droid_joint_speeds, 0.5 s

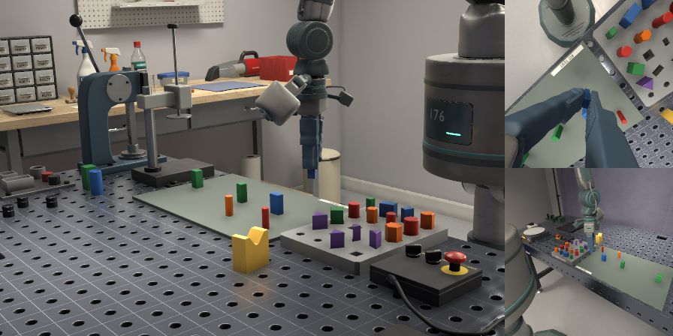R joints 4 48 118 2 13 38, 490 -33 117, 1 1 -100, 70 72 1, 8. Torso joints 404. Base. Camera 1148 1090 425, -41 -88 -24, -90 43 -4

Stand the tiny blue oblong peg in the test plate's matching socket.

[-0.32, 0.00, 0.01, 0.05, -0.01, -0.42, 1.00, 0.000, 0.000, 0.000, 0.000]
